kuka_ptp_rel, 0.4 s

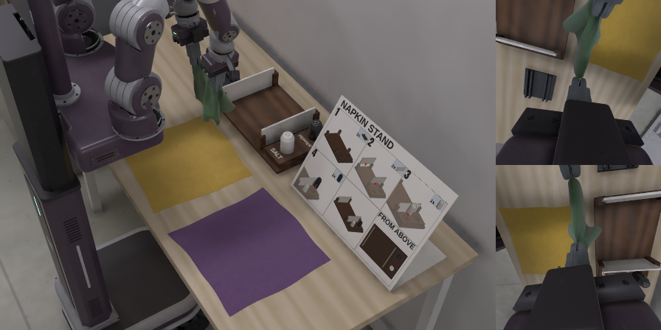R joints -19 13 36 108 29 24 -102, 360 -44 191, -3 20 -98, 100 8 -1, 2. L joints -12 -6 62 94 23 29 -94, 360 82 192, 1 -20 -98, -100 -8 1, 2. Torso joints 788. Base. Camera -346 -1361 1404, 36 59 -72, 85 -52 0

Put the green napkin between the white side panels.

R: PTP_REL {A1 -0.23, A2 -0.18, A3 0.00, A4 0.22, A5 -0.02, A6 -0.15, A7 0.23}
R: GRIP(4.9)
L: PTP_REL {A1 0.12, A2 -0.35, A3 0.13, A4 0.28, A5 0.15, A6 -0.09, A7 -0.27}
L: GRIP(1.9)
SET_base({forward 33.9, left -30.4, turn_left -0.01})
